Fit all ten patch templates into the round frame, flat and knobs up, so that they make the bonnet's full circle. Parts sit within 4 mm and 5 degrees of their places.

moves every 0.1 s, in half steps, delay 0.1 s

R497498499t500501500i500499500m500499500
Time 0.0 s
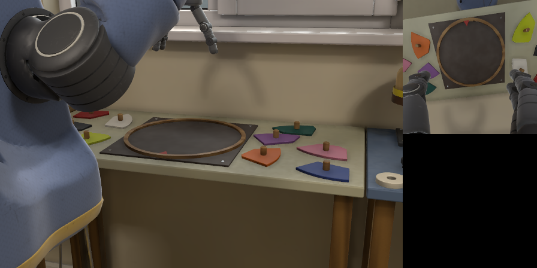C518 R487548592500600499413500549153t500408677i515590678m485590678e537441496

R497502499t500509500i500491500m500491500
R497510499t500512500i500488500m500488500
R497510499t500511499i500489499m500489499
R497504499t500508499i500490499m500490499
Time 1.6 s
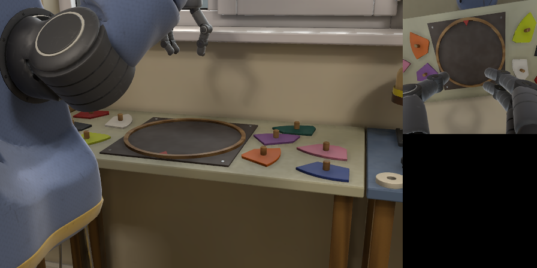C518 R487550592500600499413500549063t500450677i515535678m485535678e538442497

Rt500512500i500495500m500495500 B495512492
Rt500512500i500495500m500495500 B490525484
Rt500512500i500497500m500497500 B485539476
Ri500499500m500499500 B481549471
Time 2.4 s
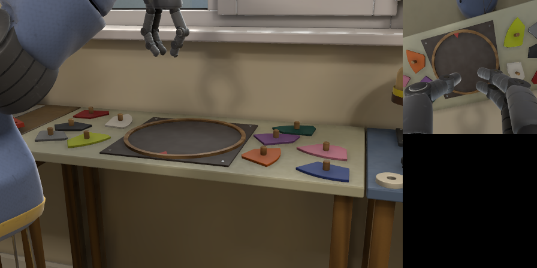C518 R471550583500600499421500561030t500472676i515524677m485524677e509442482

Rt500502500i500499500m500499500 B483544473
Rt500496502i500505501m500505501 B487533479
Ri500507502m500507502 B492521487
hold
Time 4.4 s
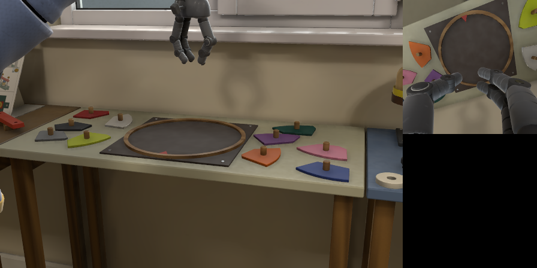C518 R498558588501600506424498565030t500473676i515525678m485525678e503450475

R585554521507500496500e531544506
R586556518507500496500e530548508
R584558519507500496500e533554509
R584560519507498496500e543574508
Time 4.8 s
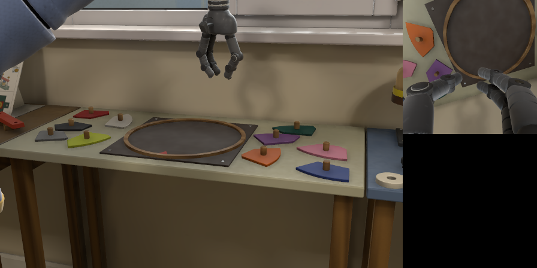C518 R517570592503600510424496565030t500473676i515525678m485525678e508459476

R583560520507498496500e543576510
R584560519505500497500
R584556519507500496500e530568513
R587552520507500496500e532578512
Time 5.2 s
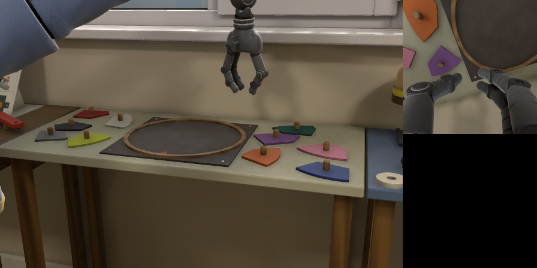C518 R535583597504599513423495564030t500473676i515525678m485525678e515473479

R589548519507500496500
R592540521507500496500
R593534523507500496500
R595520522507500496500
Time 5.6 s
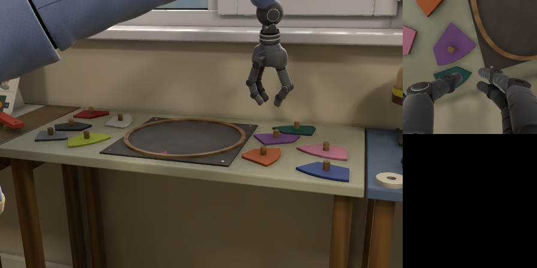C518 R555593601505598517423493564030t500473676i515525678m485525678e519484483

R590512520507498496500e508554530
R574512518507498496500e508552526
R555520512505500497500
R527520508
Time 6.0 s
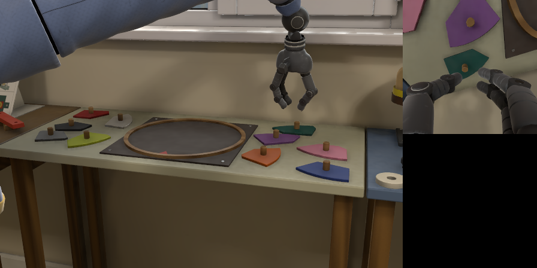C518 R572597605506598521422491562030t500473676i515525678m485525678e520493488

R506516503
R496508500501500497500
hold
hold
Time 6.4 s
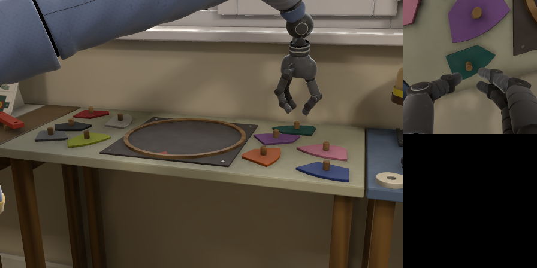C518 R573599605507597521422492563030t500473676i515525678m485525678e520494488

hold
R501514502t500503500i500497500m500497500
R504530502t500504500i500496500m500496500
R502540503t500504500
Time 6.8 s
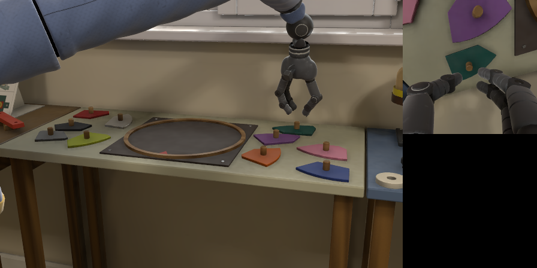C518 R574603605507598521422492563026t500475676i515523678m485523678e520497489

R499536503t500504500i500496500m500496500
R497528499t500504500i500496500m500496500
R497518499t500504500i500496500m500496500
R497508499t500504500i500496500m500496500
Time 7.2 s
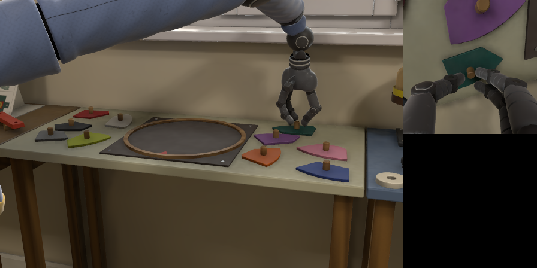C518 R574610606507597521422492563016t500480676i515519678m485519678e521501490

R497504499t500504500i500496500m500496500
Rt500504500i500496500m500496500
Rt500499500i500501500m500496500
Ri500501500m500496500
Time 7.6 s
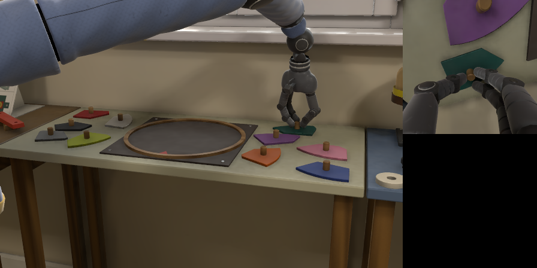C518 R574611606507597521422492563010t500483676i515517678m485514678e521501490

Rm500496500
Rm500496500
Rm500496500
R497492499m500499500
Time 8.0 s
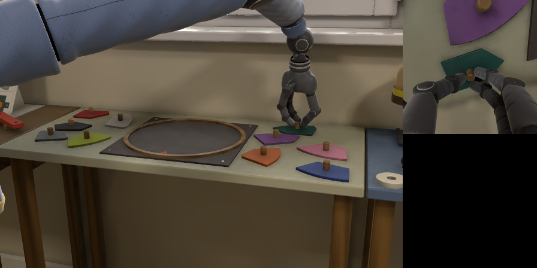C518 R574611606507597521422492563010t500482676i515517678m485510678e521501490

R497476499t500503499i500497499m500499499
R496454500t500503500i500497500m500497500
R491438496500494500500t500504500i500495500
R481434490500484500500t500503501m500498501e493464492
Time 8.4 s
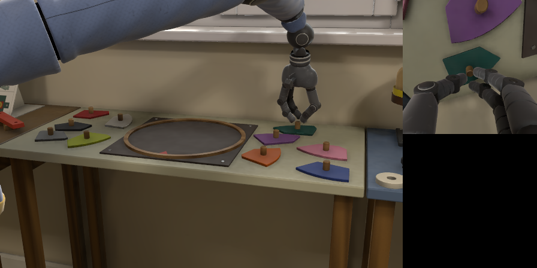C518 R574603606507597522421492561004t500484676i515515678m485507678e521497488

R463448480500462500500t500504500i500495500
R447464471500442500500t500504500i500495500
R434484461500428500500t500505500i500495500e513492458
R429492460500422500500t500502500i500499500e512496464
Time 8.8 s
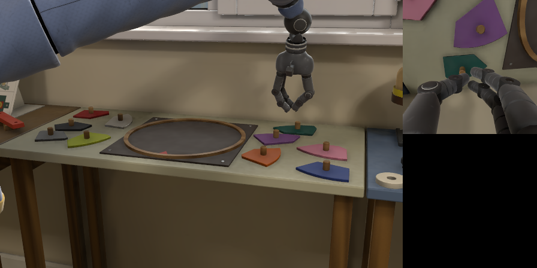C518 R564596600499597523405492529000t500489676i515509678m485507678e522490480

R426496459498420501500t500502499i500498499m500497499e506490474
R424496460498420501500t500502499i500498499e505496481
R423498461498420501500e503498489
R423500461498420501500e498492497
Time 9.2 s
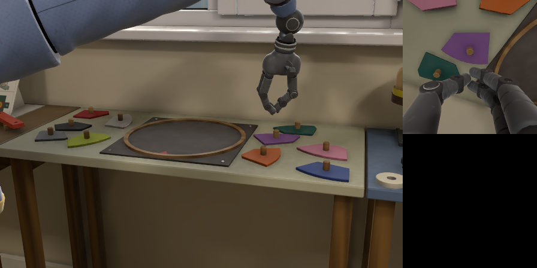C518 R549596591487597518404492472000t500491676i515507677m485505678e523487473

R424498460498418501500e498496501
R423498461498418501500e495492507
R424498463498418501500e487480514
R422498464498420501500e481470520
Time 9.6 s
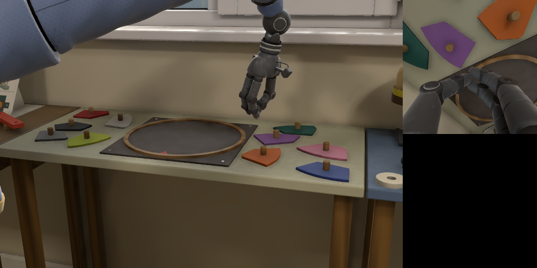C518 R533596583479597508436492424000t500491676i515507677m485505678e522483471

R421498462498420501500e488484519
R421498462497418499500e487484521
R424498463497420499500e480472525
R421496462498420501500e474460526
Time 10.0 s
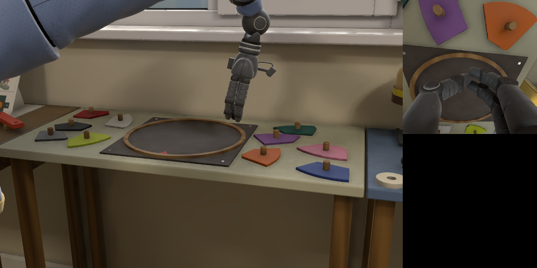C518 R518596575479598495488492401000t500491676i515507677m485505678e519477474

R420498460498418501500
R421496462500420500500
R421498462497420499500
R421498462497422499500
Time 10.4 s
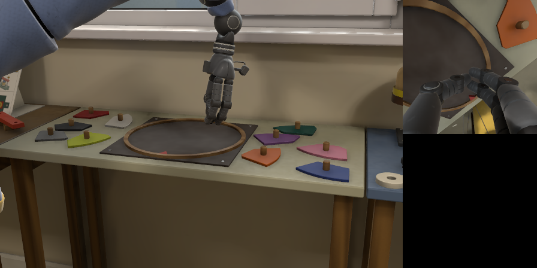C518 R502596566485598484545492411000t500491676i515507677m485505678e513467477

R426504464498428501500e487488517
R436510468498436501500e499504510
R455526477500454500500e502514515
R471538489500474500500e502516520
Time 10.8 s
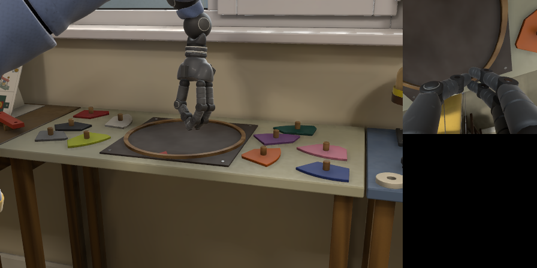C518 R490598559494598479580492440000t500491676i515507677m485505678e510465480

R485536494498488501500
R495524498
R497510499
hold
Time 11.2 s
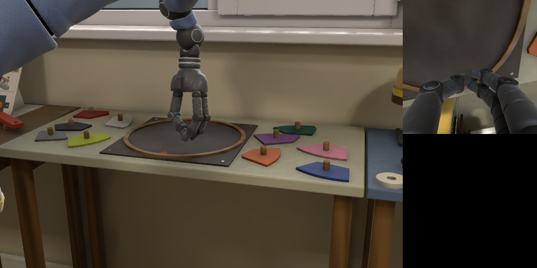C518 R488605559495597477583491445000t500491676i515507677m485505678e511468483

hold
hold
R498478501m500499499
R501460502500504500500t500496500i500504500m500504500
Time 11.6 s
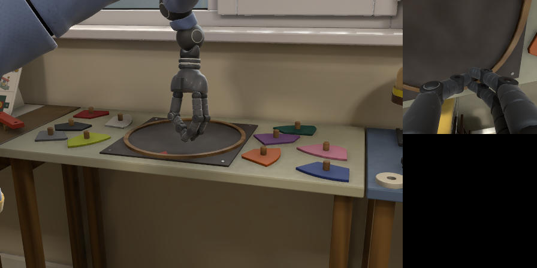C518 R488603559495597478583492445000t500491676i515507677m485505678e511467482

R517452509500518500500t500488501i500513501m500514500
R536460519500536500500t500483501i500518501m500519501
R559476531500556500500t500486501i500515501m500517501
R573490539500572500500t500492500m500510500e525538491
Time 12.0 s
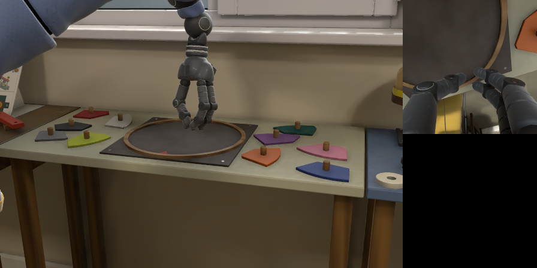C518 R495596562490597480567492426024t500476677i515522678m485522678e512467479

R579496542500578500500e526544492
R582496543500580500500e527548491
R579496542502580499500e527550491
R579498542502580499500
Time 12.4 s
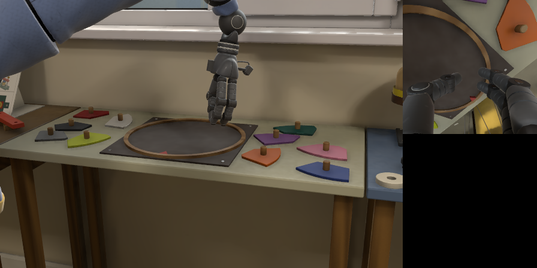C518 R512595572480597488516491402031t500473677i515526678m485526678e517476477

R578498541502580499500
R578498541501580497500
R578496541501580497500
R577496542502578499500
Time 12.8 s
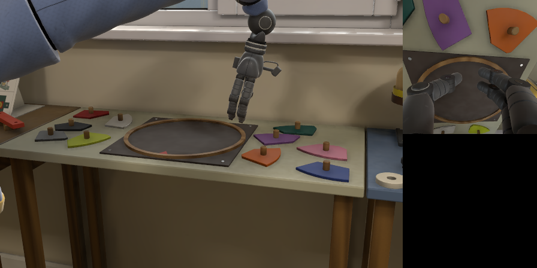C518 R529596581477597501459491409031t500473677i515526678m485526678e522486475

R577496542502580499500
R578496543502580499500e510540510
R577496542502580499500e507534512
R575498543501578497500
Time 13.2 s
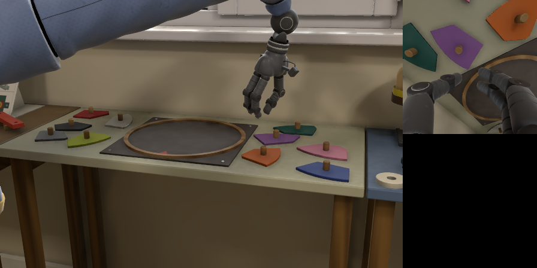C518 R546596590481597513416490447031t500473677i515526678m485526678e524493476

R575496543501580497500
R573496544501580497500
R571496545501578497500
R568498542501574497500
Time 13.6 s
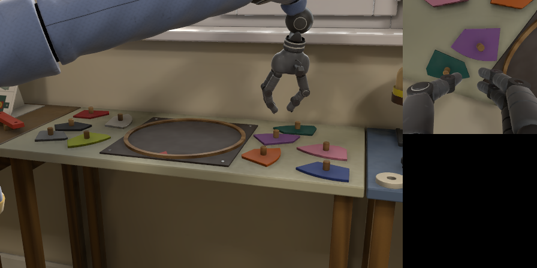C518 R563596600491597520400491502031t500473677i515526678m485526678e524500482

R557498536501564497500
R544500528501550497500
R527504519502532496500
R511508512501516497500
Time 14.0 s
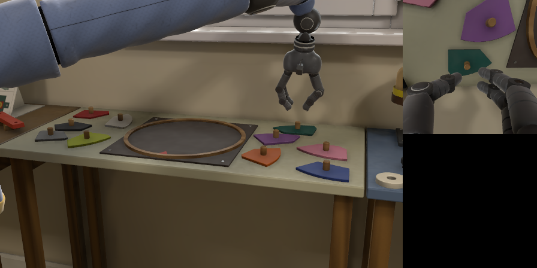C518 R574597606500597522408491539031t500473677i515526678m485526678e522504489

R502504503501506497500
hold
hold
hold
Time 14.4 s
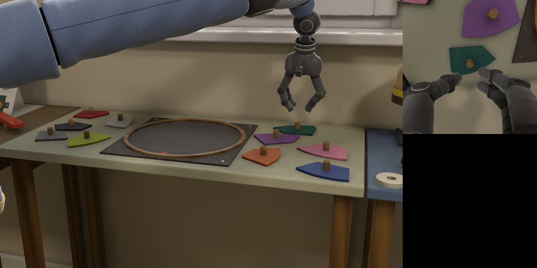C518 R575598606502597522409492541031t500473677i515526678m485526678e522505490

hold
hold
R496516500t500505500i500494500m500495500
R497536499
R496548498t500505500i500494500m500495500e501528511
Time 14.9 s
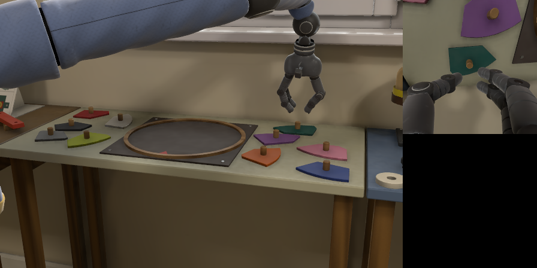C518 R574601607502597522409492541024t500476677i515522678m485523678e523507490

R497544499t500505500i500494500m500495500
R496532500t500505500i500494500m500495500
R496522498t500505500i500494500m500495500
R497510499t500505500i500494500m500495500
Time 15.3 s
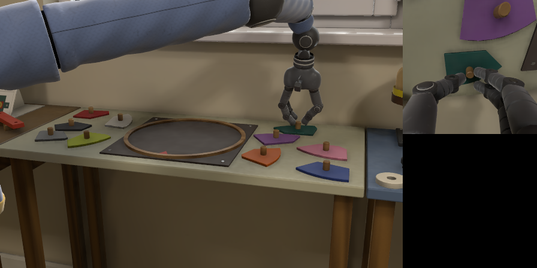C518 R574609606502597522409492541012t500482677i515516679m485517678e523511490

R497506499t500499500i500499499m500495500
Rt500499500m500495500
Rm500495500
Rm500495500
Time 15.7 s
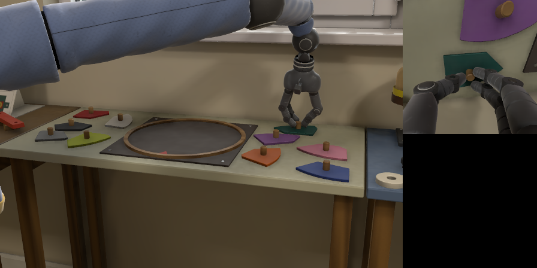C518 R574611606502597522409492541010t500481677i515515678m485512678e523512490

Rt500501500m500498500
Rt500504498i500498499m500499499
hold
Rt500504499i500497500
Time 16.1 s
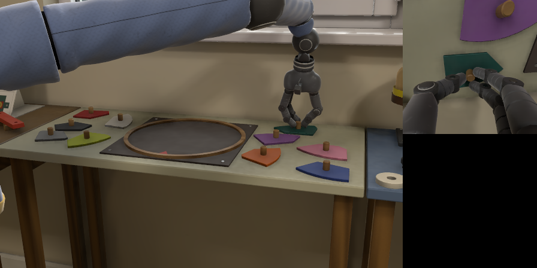C518 R574611606502597523409492541007t500483676i515515678m485509677e523512490

hold
Ri500497499
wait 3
R495496498
hold
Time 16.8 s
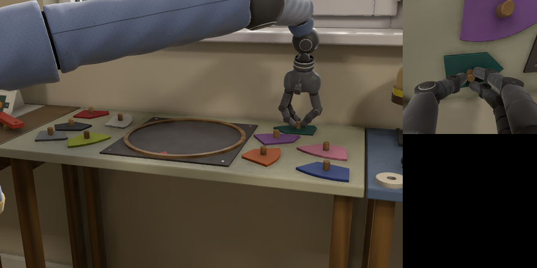C518 R574611606502597522409492541007t500483677i515515678m485509677e524512489

hold
hold
R497490499
R497484499
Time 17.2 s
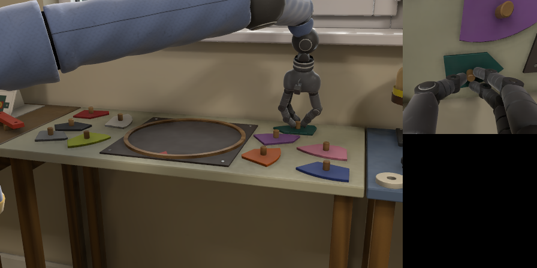C518 R574610606502597522409492541007t500483677i515515678m485509677e524511489

R497474499
R497470499
R496468500
R496472500
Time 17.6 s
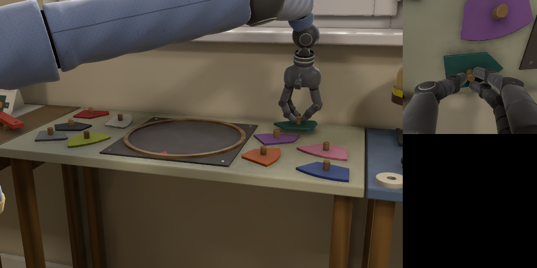C518 R574605606502597523409492541007t500483677i515515678m485509677e523509489

R497482499
hold
hold
hold
R493478499500498500500
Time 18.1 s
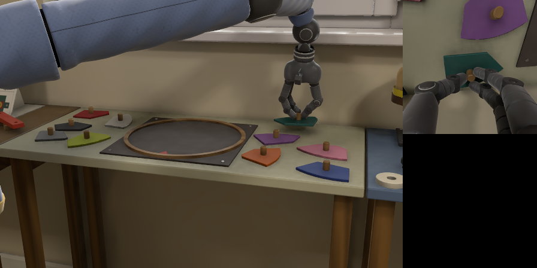C518 R574603606502597523409492541007t500483677i515515678m485509677e523508489

R488462495500490500500
R471456485500470500500
R451466470500448500500
R435478463500432500500i500496499m500499500e505470472
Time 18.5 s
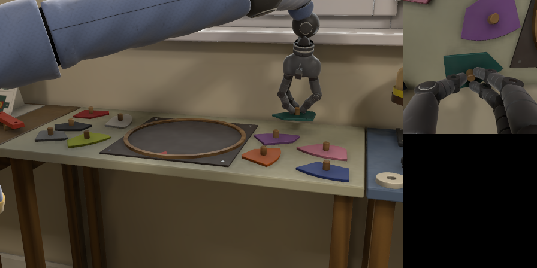C518 R570597604498597523404492527007t500483677i515515678m485509677e524503485

R431490459498424501500
R424496460498418501500i500495499
R423498458498416501500
R423500458498416501500
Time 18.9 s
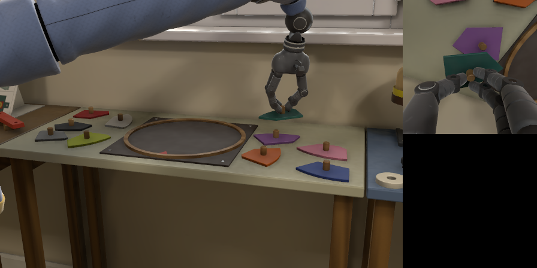C518 R556596596487597518404492472006t500483677i515515678m485508677e524496478

R424496460500418500500
R422498459500416500500
R422496459498418501500e483462514
R421498462498418501500e478458522
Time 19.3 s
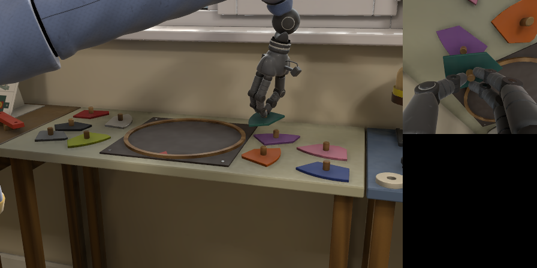C518 R540596587479597508437493423006t500483677i515515678m485508677e523488477

R421498462497418499500
R422498459497418499500
R420496460498418501500
R421496462498418501500
